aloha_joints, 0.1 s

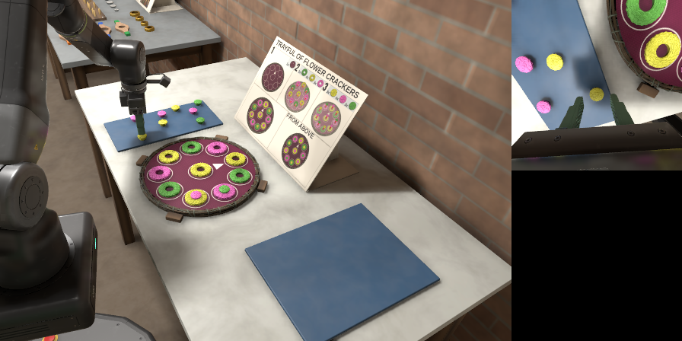R joints -70 49 84 0 47 71, 297 468 58, 0 0 -100, -1 -100 0, 44. Torso joints 465. Base. Camera 331 -606 739, 23 74 -63, 96 -26 4
[-1.226, 0.859, 1.469, 0.002, 0.812, 1.237, 0.40, 0.465, 0.000, 0.000, 0.000]

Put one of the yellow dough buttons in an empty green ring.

[-1.226, 0.868, 1.471, 0.002, 0.802, 1.238, 0.40, 0.465, 0.000, 0.000, 0.000]
